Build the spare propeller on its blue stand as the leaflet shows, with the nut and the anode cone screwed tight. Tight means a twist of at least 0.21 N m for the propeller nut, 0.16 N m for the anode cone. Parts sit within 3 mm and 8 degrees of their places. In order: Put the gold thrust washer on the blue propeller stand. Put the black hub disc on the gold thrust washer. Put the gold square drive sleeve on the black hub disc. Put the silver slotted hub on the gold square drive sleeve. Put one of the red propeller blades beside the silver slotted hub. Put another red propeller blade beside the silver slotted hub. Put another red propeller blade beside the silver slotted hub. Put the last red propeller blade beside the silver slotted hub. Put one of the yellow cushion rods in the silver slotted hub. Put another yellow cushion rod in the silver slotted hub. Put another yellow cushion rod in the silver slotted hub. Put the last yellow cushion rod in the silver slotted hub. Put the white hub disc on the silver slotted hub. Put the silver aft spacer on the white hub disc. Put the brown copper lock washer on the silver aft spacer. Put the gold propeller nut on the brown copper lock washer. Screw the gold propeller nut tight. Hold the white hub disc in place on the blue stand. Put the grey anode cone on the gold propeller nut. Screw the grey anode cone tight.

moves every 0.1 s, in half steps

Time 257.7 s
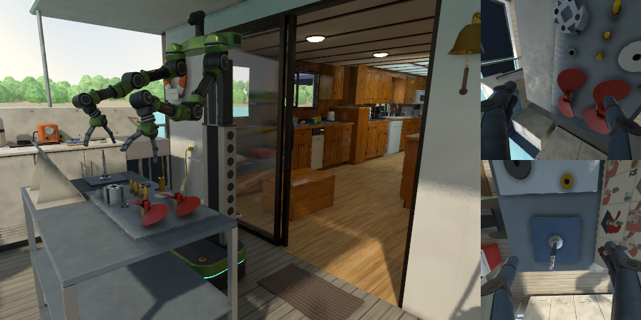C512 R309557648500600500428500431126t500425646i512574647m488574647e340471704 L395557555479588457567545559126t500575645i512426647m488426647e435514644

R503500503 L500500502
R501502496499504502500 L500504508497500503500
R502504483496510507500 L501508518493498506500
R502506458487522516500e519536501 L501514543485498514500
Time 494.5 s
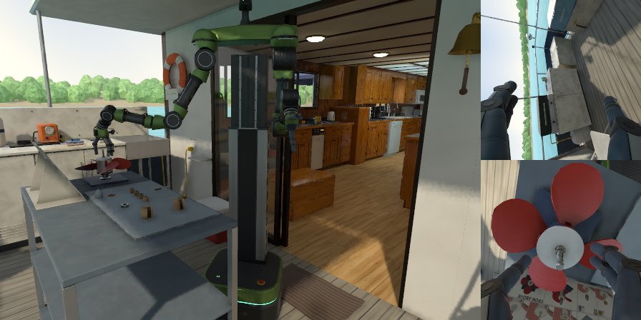C512 R306572660500600498591499458090t500446645i512553647m488553647e406528669 L557533545499537407501593537126t500575645i512426647m488426647e559539666

R502432501
R502454501
hold
R500490500
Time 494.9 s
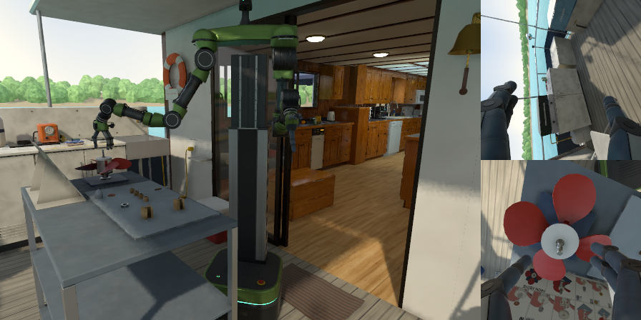C512 R306564661500600498591499458090t500446645i512553647m488553647e405527669 L557533545499537407501593537126t500575645i512426647m488426647e559539666

hold
hold
hold
R508492492t500504500i500496500m500497500
R515484480500496500500t500512500i500488500m500489500
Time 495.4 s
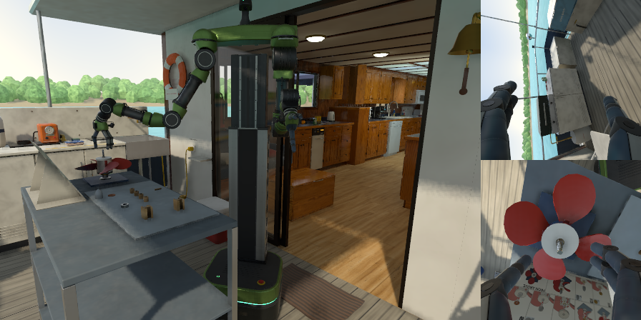C512 R306564660500600498591499458089t500446645i512552646m488552647e404527669 L557533545499537407501593537126t500575645i512426647m488426647e559539666

R534484448500490500500t500512500i500488500m500489500
R554492418500482500500t500512500i500488500m500489500
R569506390500476500500t500512500i500488500m500488500
R580518375500474500500t500512500i500488500m500488500
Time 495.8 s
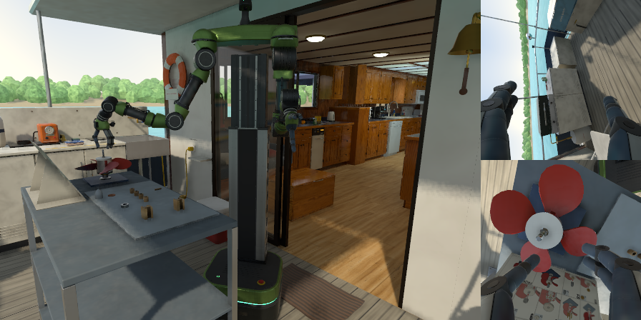C512 R313562649500600499594499465061t500461646i512538647m488539647e409529666 L557533546499537407501593537126t500575645i512426647m488426647e559539666

R582526370500472500500t500507500i500490500m500489500
R584532367500470500500t500504499i500497499m500497499
R582536370500470500500t500503500i500497500m500497500
R582538370500470498500m500498500
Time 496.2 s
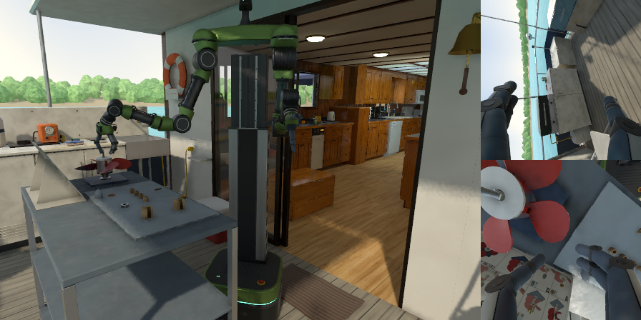C512 R326566628500600499598500481045t500469645i512530646m488531646e419532661 L557533545499537407501593537126t500575645i512426647m488426647e559539666

R581540370500470498500t500505499i500496499m500495499
R581542370500468498500t500501500i500499500m500499500
R581544370500468500500m500499500
R581544370498468500500
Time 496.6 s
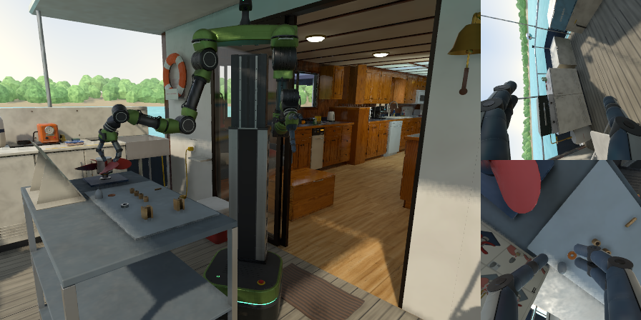C512 R340573606501600500600499498040t500472645i512528646m488528646e424534657 L557533545499537407501593537126t500575645i512426647m488426647e559539666

R581546372498470500500
R581548372498470500500
R581548372500470500500
R581550372500470500500
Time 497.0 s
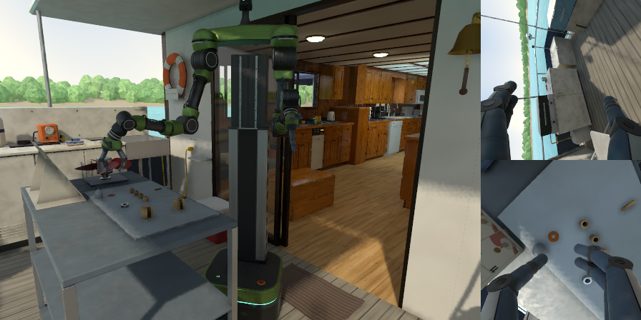C512 R353581585500600500599500516040t500471645i512528646m488528647e428533652 L557533545499537407501593537126t500575645i512426647m488426647e559539666

R581552372500472498500
R580554375498472499500
R576554377498474500500
R572556385498476500500
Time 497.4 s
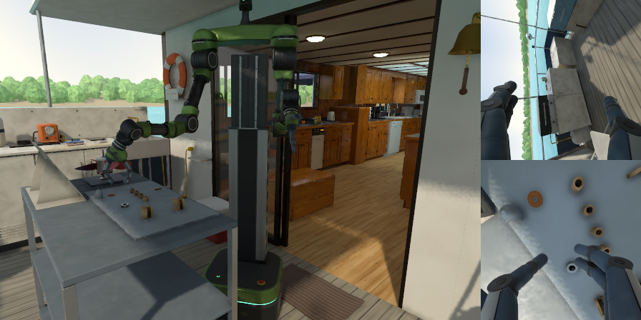C512 R366589564501600501595499531040t500471645i512528646m488528647e429530642 L557533545499537407501593537126t500575645i512426647m488426647e559539666

R564552401498480500500
R552546421498484500500
R536536447498488500500
R523528467
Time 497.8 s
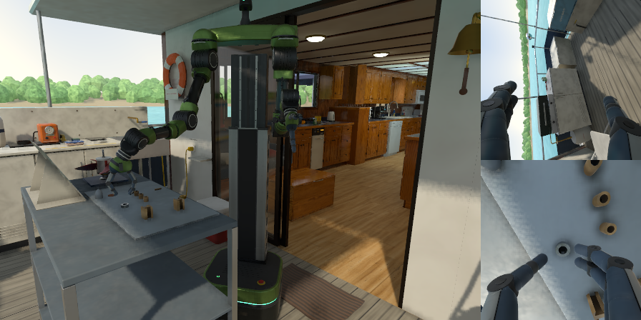C512 R376597550500600501591499541040t500471645i512528646m488528647e429526633 L557533545499537407501593537126t500575645i512426647m488426647e559539666

R511518485
hold
hold
hold
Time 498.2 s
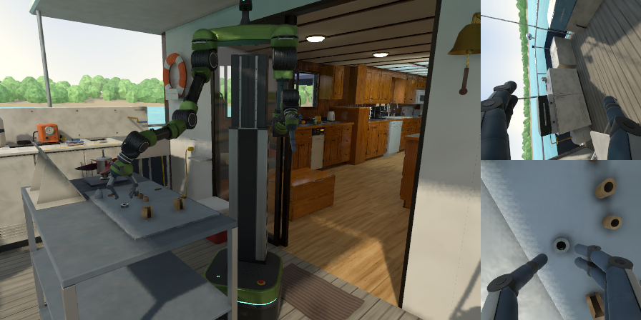C512 R377599548500600500591500542040t500471645i512528646m488528647e429524631 L557533545499537407501593537126t500575645i512426647m488426647e559539666

hold
hold
hold
R499500504
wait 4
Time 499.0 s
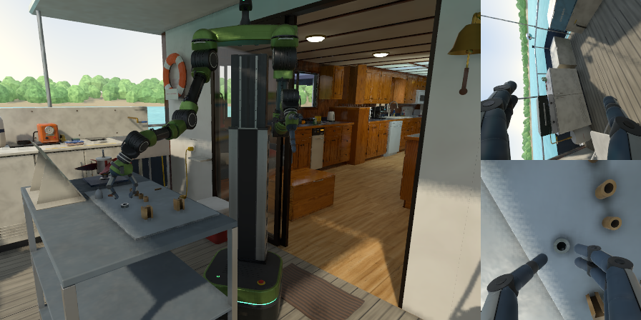C512 R377599548500600500591500542040t500471645i512528646m488528647e429525631 L557533545499537407501593537126t500575645i512426647m488426647e559539666

R500512502
R501522504
R499534504501500498500
R499538504
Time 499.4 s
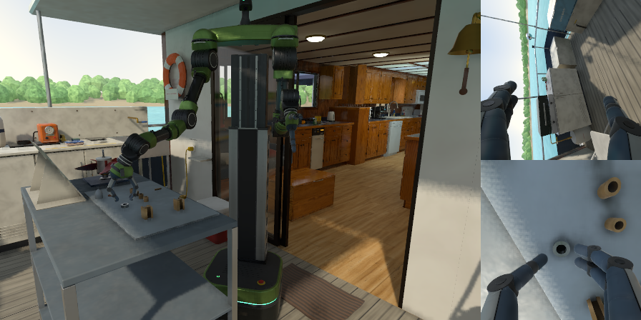C512 R377603548501600501591499542040t500471645i512528646m488528647e429524631 L557533545499537407501593537126t500575645i512426647m488426647e559539666

R499540504
R501536504
R503530503
R502520501
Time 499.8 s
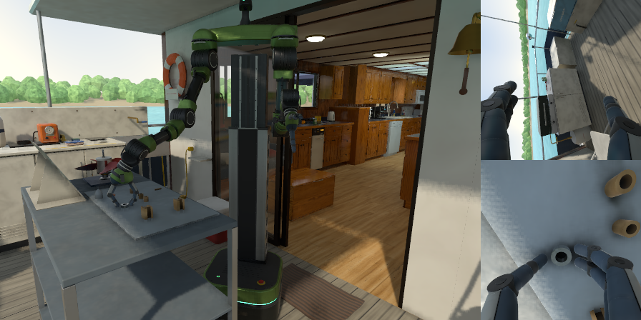C512 R377608549502600501591498542040t500471645i512528646m488528647e427522628 L557533545499537407501593537126t500575645i512426647m488426647e559539666

hold
hold
R500504502
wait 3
Rt500504500i500496500m500495500
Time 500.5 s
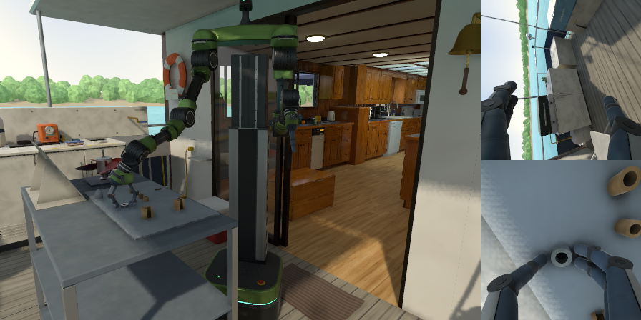C512 R377609548501600501591499542040t500472645i512528646m488528647e427522628 L557533545499537407501593537126t500575645i512426647m488426647e559539666

hold
Ri500496500m500495500
Rt500504500i500496500m500495500
Rt500504500i500496500m500495500
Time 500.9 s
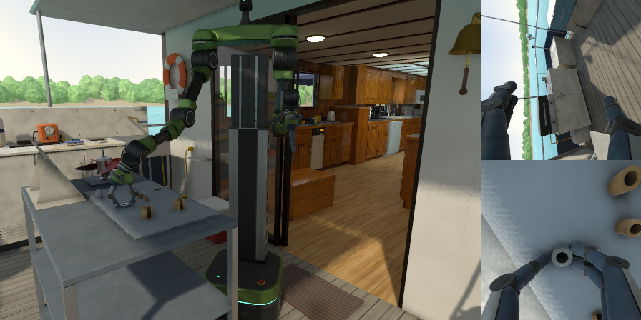C512 R376609548501600501591499542031t500475645i512523646m488522647e427522628 L557533545499537407501593537126t500575645i512426647m488426647e559539666

Ri500496500m500495500
Rt500504500i500496500m500495500
Rt500504500i500496500m500495500
Rt500499500i500496500m500495500
Rt500502499i500499499m500498499
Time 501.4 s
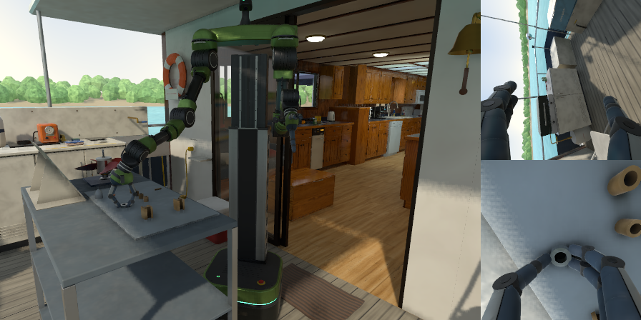C512 R377609548501600501591499542025t500477645i512519647m488517647e427522628 L557533545499537407501593537126t500575645i512426647m488426647e559539666

Rt500505498i500497499m500497498
Rt500509497i500496498m500495497
Ri500495499m500495498
Rt500508498
R500498502
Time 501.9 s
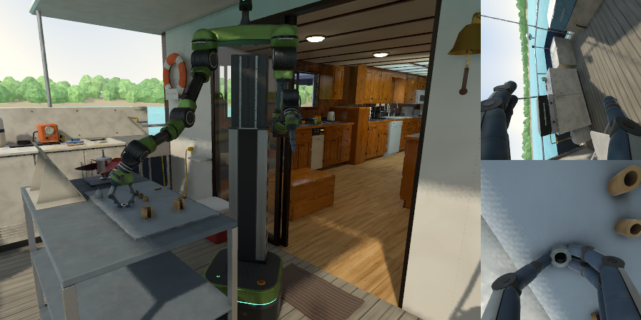C512 R377609548501600501591499542023t500478644i512519646m488517646e427522628 L557533545499537407501593537126t500575645i512426647m488426647e559539666

R500494502
R500482502i500495498
R500466502
R500460502
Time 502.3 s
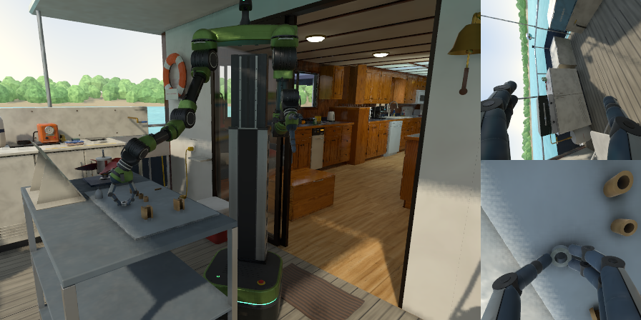C512 R377607548501600501591498542023t500478644i512520646m488517646e427523629 L557533545499537407501593537126t500575645i512426647m488426647e559539666

R500464502
R500476502
hold
hold
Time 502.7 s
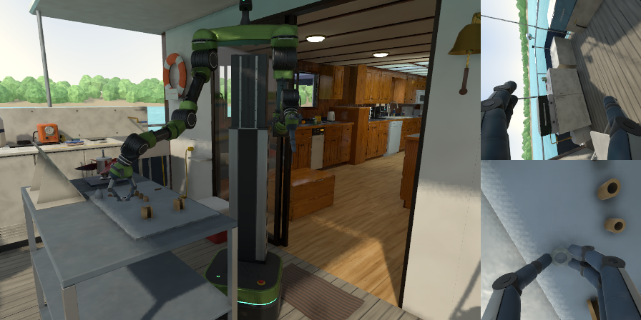C512 R376602548501600501591498542023t500478644i512520646m488517646e428524631 L557533545499537407501593537126t500575645i512426647m488426647e559539666

hold
R496490509
R487478524500504500500
R470464551500510500500
R454454580500516500500
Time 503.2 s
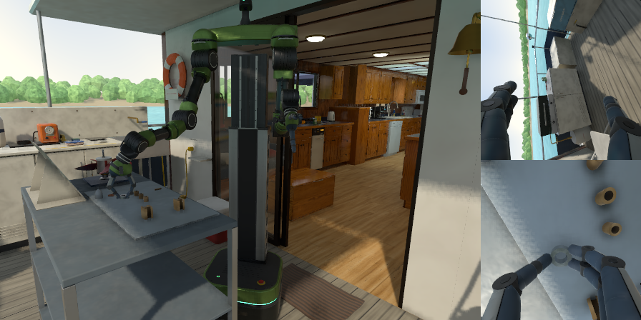C512 R375600550501600501591498541023t500478644i512520646m488517646e428526633 L557533545499537407501593537126t500575645i512426647m488426647e559539666

R438446605500520500500
R429444619500522500500
R425446626500526500500
R423448629500528500500
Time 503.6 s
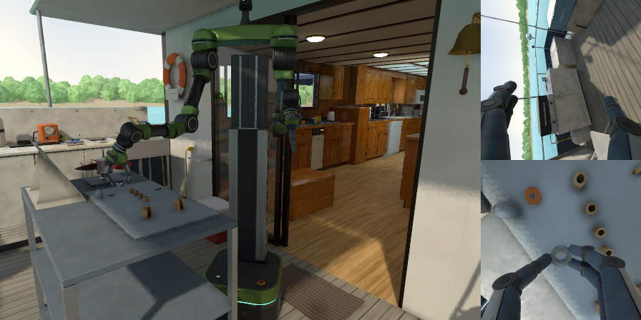C512 R363590569502600500596499529023t500479644i512520646m488517646e429531645 L557533545499537407501593537126t500575645i512426647m488426647e559539666

R424450631502528501500
R424450631502528501500
R421452629502530501500
R422454631502530500500
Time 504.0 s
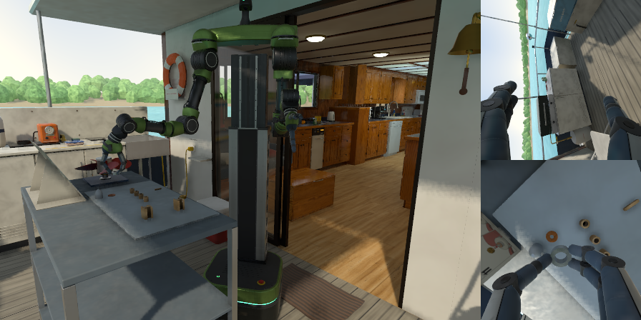C512 R350582590501600500599499513023t500479644i512520646m488517646e427533653 L557533545499537407501593537126t500575645i512426647m488426647e559539666

R421456629502532500500
R422456631502532500500
R422456631500532502500
R422456631500530502500
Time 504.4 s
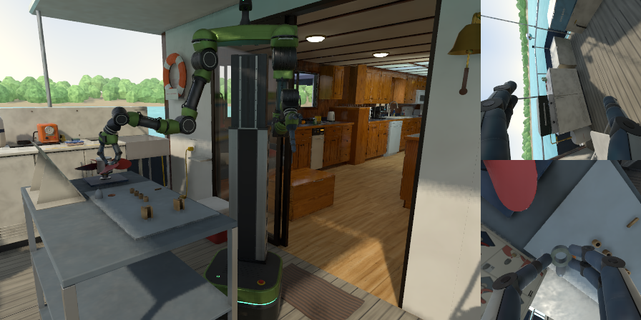C512 R337574611502600500600498495023t500479644i512520646m488517646e424534658 L557533545499537407501593537126t500575645i512426647m488426647e559539666

R422458631502530500500
R422460631502530500500
R420462632502530500500
R422464631502530501500
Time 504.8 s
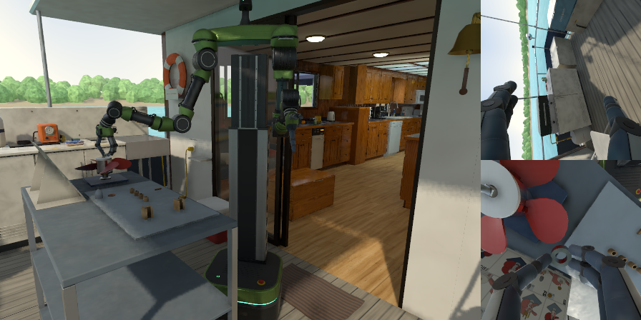C512 R324568632502600500598498478023t500479644i512520646m488517646e417532662 L557533545499537407501593537126t500575645i512426647m488426647e559539666

R421466629502528501500
R426470624502526501500
R437478609500522500500
R448486589500518500500
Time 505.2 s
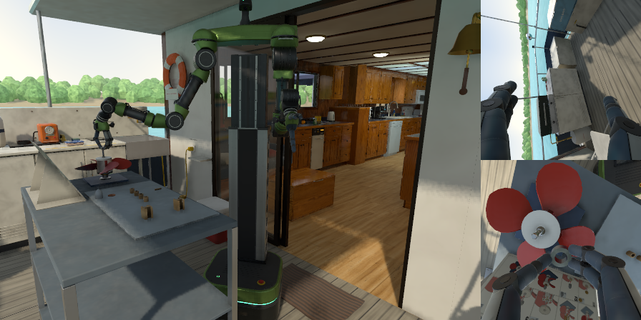C512 R311563652502600500593498463023t500479644i512520646m488517646e407528666 L557533545499537407501593537126t500575645i512426647m488426647e559539666

R462496563500512500500
R477504541500508502500
R489506521
hold
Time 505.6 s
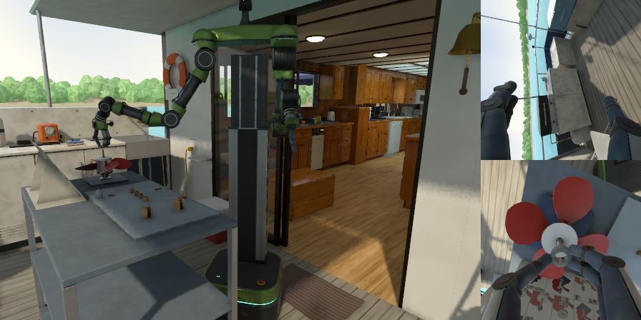C512 R305562660502600500591498458023t500479644i512520646m488517646e403526668 L557533546499537407501593537126t500575645i512426647m488426647e559539666

hold
hold
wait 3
R504500499
hold
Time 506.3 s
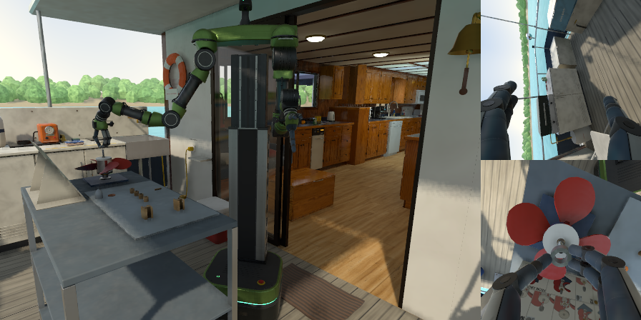C512 R305562661501600500591499458023t500479644i512520646m488517646e403526669 L557533545499537407501593537126t500575645i512426647m488426647e559539666

hold
Rt500506499i500493498m500494498
hold
hold
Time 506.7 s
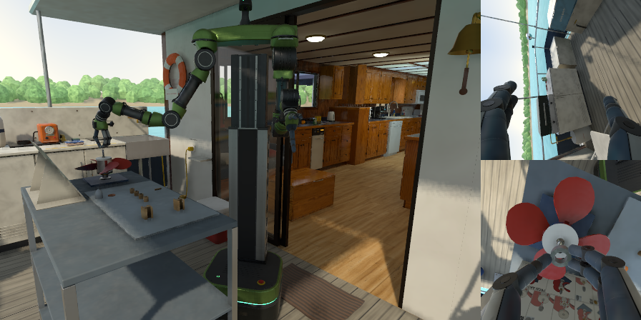C512 R306562660501600500591499458023t500478645i512519646m488517646e404526669 L557533545499537407501593537126t500575645i512426647m488426647e559539666

R500504502501500498500
R500510502
R500516502
R500524502
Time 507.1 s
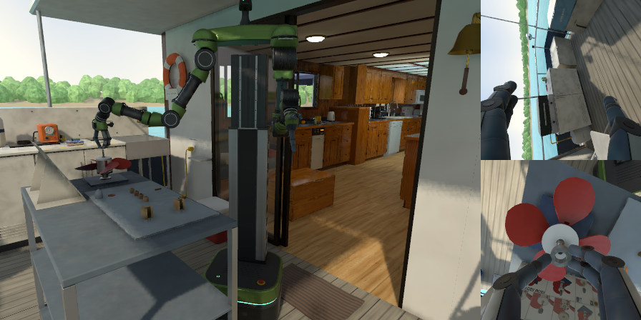C512 R305564661502600501591498458023t500478645i512519646m488517646e403526668 L557533545499537407501593537126t500575645i512426647m488426647e559539666

R500530502
R500538502
R502544501
R502548501
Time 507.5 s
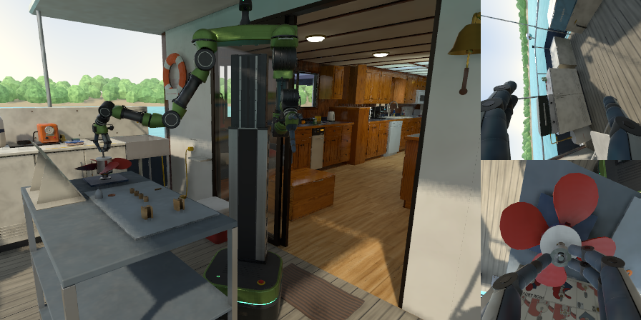C512 R305569661503600501591498458023t500478645i512519646m488517646e404526669 L557533545499537407501593537126t500575645i512426647m488426647e559539666

R502544501500502500500
R500536502
R502524501
R500516500
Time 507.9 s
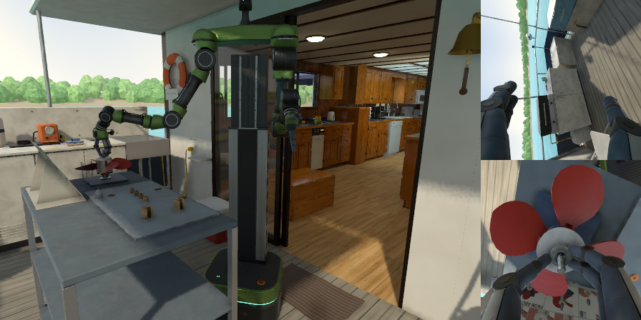C512 R305575661503600501590498457023t500478645i512519646m488517646e404527669 L557533545499537407501593537126t500575645i512426647m488426647e559539666

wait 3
R502500501
hold
hold
Rt500504499i500497499m500498499
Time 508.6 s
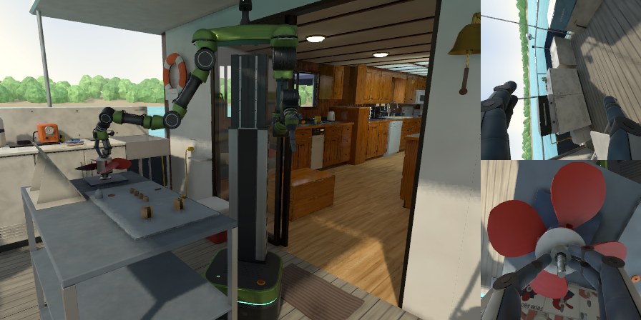C512 R305577661503600501590498457023t500478645i512519646m488517646e405527669 L557533545499537407501593537126t500575645i512426647m488426647e559539666

Rt500501500i500499500m500499500
Rt500498500i500502500m500502500
Rt500497500i500503500m500503500
Rt500496500i500504500m500504500
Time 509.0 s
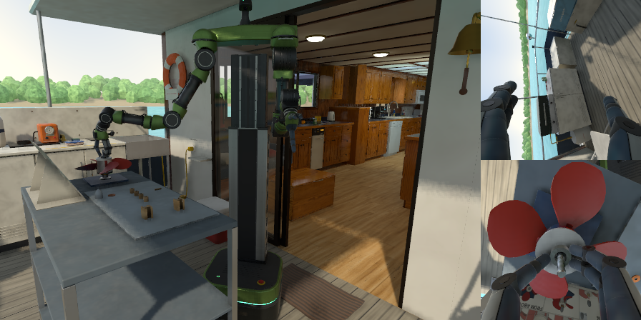C512 R305577661503600501590498457028t500475645i512521646m488519646e405527669 L557533545499537407501593537126t500575645i512426647m488426647e559539666

Rt500494500i500506500m500509500
Rt500496500i500506500
hold
hold
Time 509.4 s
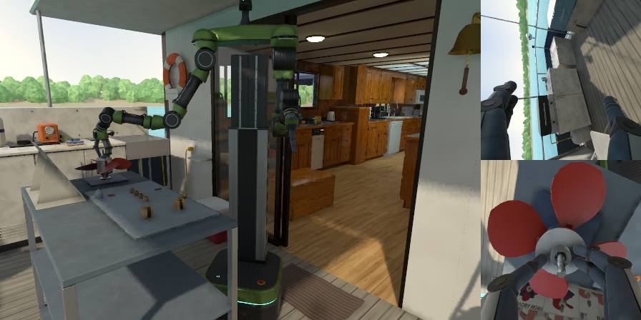C512 R305577661503600501590498457039t500471645i512528646m488527646e405527669 L557533545499537407501593537126t500575645i512426647m488426647e559539666

hold
R500496500m500501500
R502488500
R500468500
R502444501
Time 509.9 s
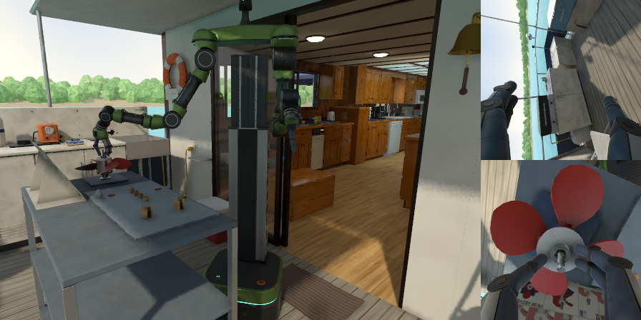C512 R305574661503600501590498457040t500471645i512528646m488528646e404527669 L557533545499537407501593537126t500575645i512426647m488426647e559539666

R500434502
R502440501
R502460501
R502478501
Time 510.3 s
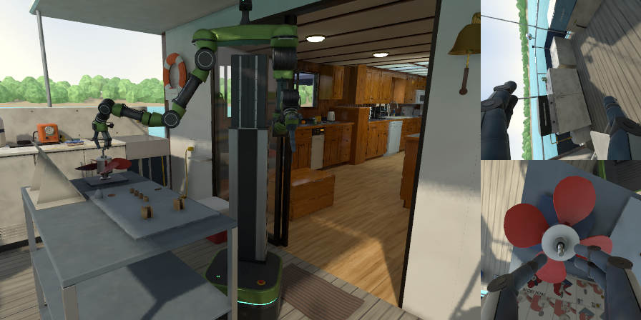C512 R305565661502600501590498457040t500471645i512528646m488528646e403526668 L557533545499537407501593537126t500575645i512426647m488426647e559539666

hold
hold
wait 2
Rt500493502i500507502m500507502
Rt500479504i500520504m500520504
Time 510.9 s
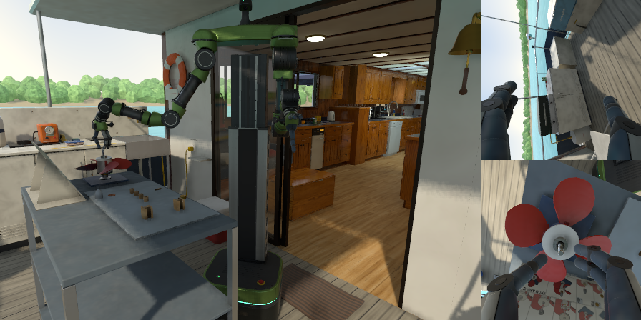C512 R305564661503600501590498457040t500471645i512528646m488528646e403526668 L557533545499537407501593537126t500575645i512426647m488426647e559539666

Rt500468503i500537502m500536502
Rt500463499i500538499m500537499
Ri500525497m500525497
Rt500484497i500514497m500515497
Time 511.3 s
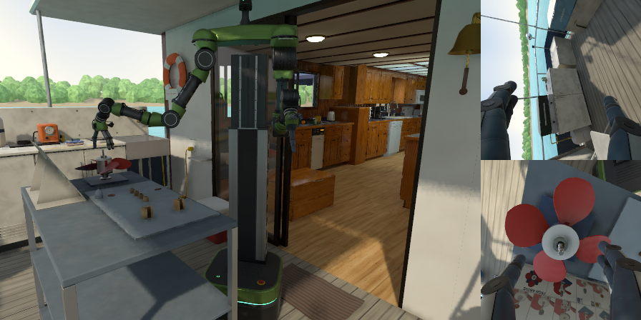C512 R305564661503600501590498457112t500436649i512565649m488564649e403526668 L557533545499537407501593537126t500575645i512426647m488426647e559539666

Rt500493498i500506498m500507498
hold
R501500498t500503499i500497499m500497499
R507498488t500511500i500489500m500489500
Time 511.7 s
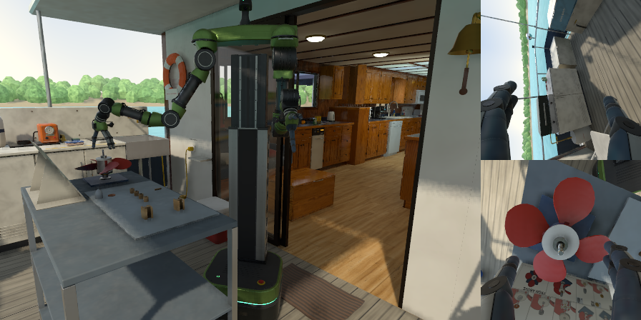C512 R305564661503600501590498457126t500427646i512571647m488571647e403526668 L557533545499537407501593537126t500575645i512426647m488426647e559539666

R517498471i500488500m500488500
R534512440t500511500i500489500m500489500
R551528409t500510499i500489499m500489499
R565548382t500510499i500489499m500489499
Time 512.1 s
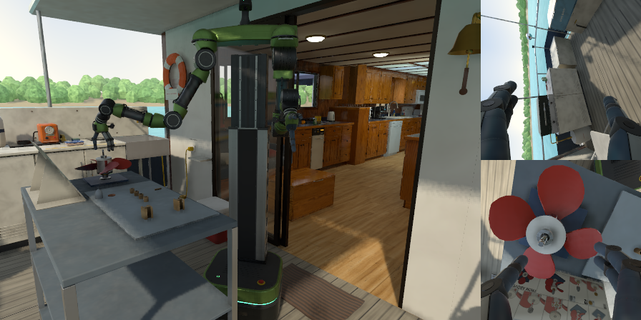C512 R310565653503600501590498457101t500440646i512558647m488558647e406527666 L557533546499537407501593537126t500575645i512426647m488426647e559539666

R572558368500502502500t500510500i500489500m500489500
R577568363t500511500i500487497m500487497
R576572361499500502500t500512496i500487493m500487493
R577576363t500511493i500487488m500487488
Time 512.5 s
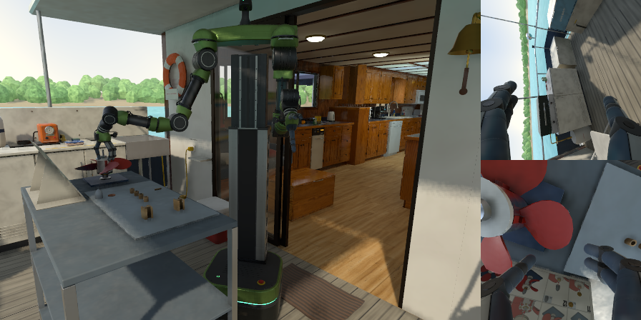C512 R323577628501600501590499457068t500455644i512540642m488540642e414530660 L557533545499537407501593537126t500575645i512426647m488426647e559539666

R575578365t500513486i500488487m500488487
R576582367498498500500t500512487i500496493m500496493
R572582368t500504493i500497495m500496495
R570584371t500503496i500498498
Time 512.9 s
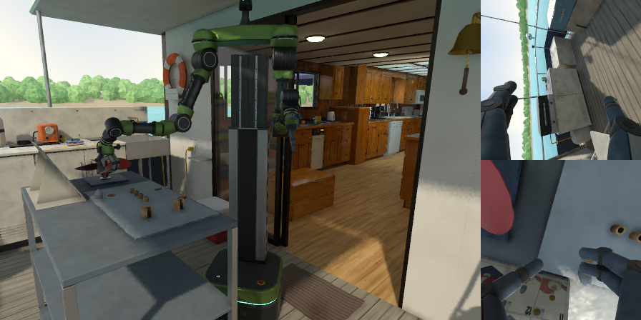C512 R334588609501600501590500457048t500467631i512532632m488532632e418530653 L557533545499537407501593537126t500575645i512426647m488426647e559539666

R567582380t500500501i500499499m500499499
R557576399499500502500t500504498i500497498m500498498
R546566420t500499500i500499500m500499500
R530550447t500502498i500497499m500497499
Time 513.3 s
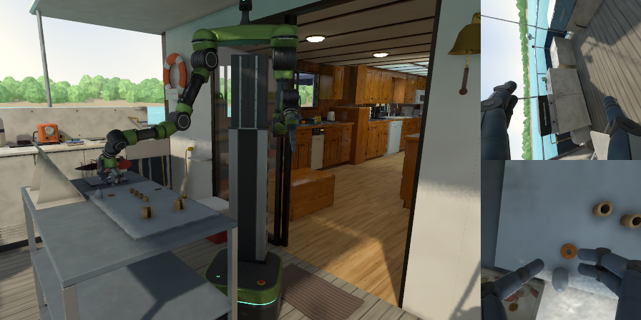C512 R345602590500600501590500457044t500468630i512529630m488530630e418527644 L557533545499537407501593537126t500575645i512426647m488426647e559539666

R519536468t500500499i500500501m500500501
R509522485i500501500
hold
Ri500501500
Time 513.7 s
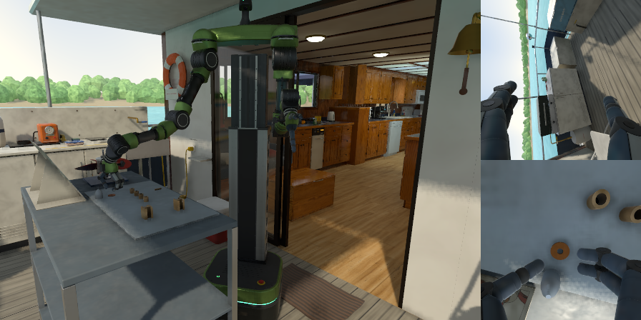C512 R346606587500600501590500457044t500469629i512530631m488530631e418526641 L557533545499537407501593537126t500575645i512426647m488426647e559539666

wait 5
R499500502
hold
hold
hold
R502510501
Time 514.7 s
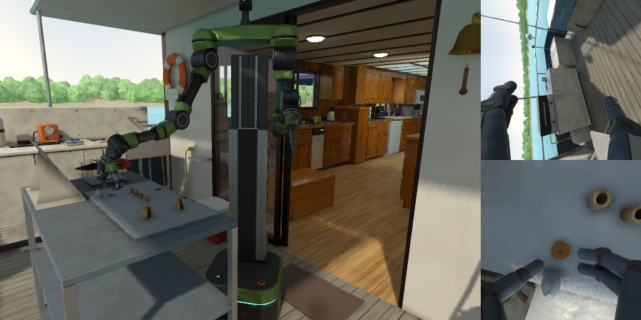C512 R346606587500600500591500457044t500469629i512530631m488530631e418525641 L557533545499537407501593537126t500575645i512426647m488426647e559539666

R503520503
R503528503500498500500
R502530501
R502526501
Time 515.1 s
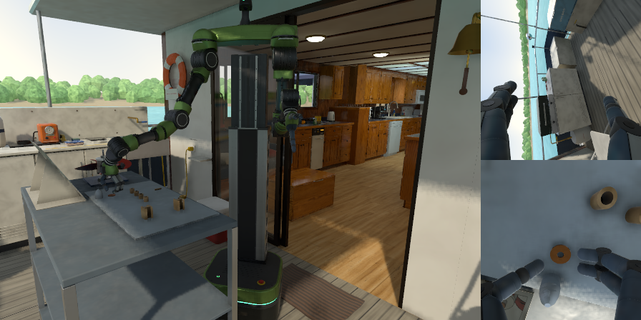C512 R346609587500600500591500458044t500469629i512530631m488530631e417525640 L557533545499537407501593537126t500575645i512426647m488426647e559539666

R502520501
hold
hold
hold
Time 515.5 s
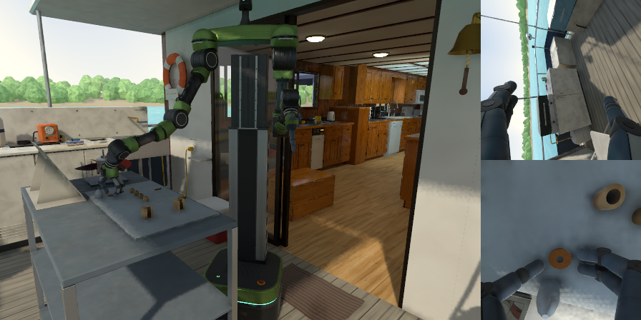C512 R346612587500600500591500458044t500469629i512530631m488530631e416524639 L557533545499537407501593537126t500575645i512426647m488426647e559539666

hold
R500502500
R498504500
R498508500
R498508500
R500510502
